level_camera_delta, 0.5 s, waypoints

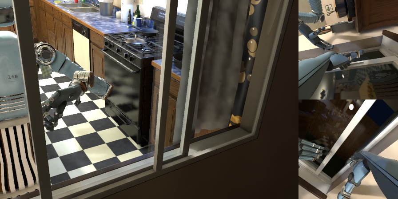R -477 403 804, 0 100 0, 53 0 -85, 108, tips 16 23 126, 25 155 127, 7 155 127, -11 156 122, -28 156 103. L -260 522 852, 53 44 -72, 72 20 66, 31, tips 97 -94 84, 25 -141 127, 6 -141 128, -11 -142 122, -33 -165 93. Camera 1680, 3 44 90, 100 -6 0

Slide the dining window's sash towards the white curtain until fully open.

R500500500500500500500 L460526453486500462497t506497488i500500500m500500500r500500500l501500501
